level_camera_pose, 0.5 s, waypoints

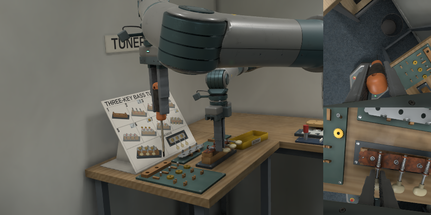R 197 409 1277, 1 100 0, 58 -1 81, 10. L -13 176 913, 1 100 0, -44 0 90, 33. Base. Camera 475, -1 19 98, 100 6 0
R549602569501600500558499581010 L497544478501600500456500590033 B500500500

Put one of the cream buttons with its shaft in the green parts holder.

R556602563501600500558500582000 L497544478501600500456500590023
